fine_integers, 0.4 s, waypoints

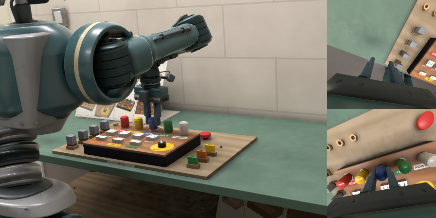R 496 0 87, 1 4 -100, -8 -100 -5, 28. L 384 350 163, -1 0 -100, 18 -98 0, 39. Base. Camera -731 -902 530, 79 55 -26, 55 -83 -9
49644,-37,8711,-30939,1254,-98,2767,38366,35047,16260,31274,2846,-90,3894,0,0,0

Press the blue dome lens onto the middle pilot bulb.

49639,53,7722,-31389,1269,-128,1990,38370,35053,16249,31268,2845,-91,3894,-16,-20,-1
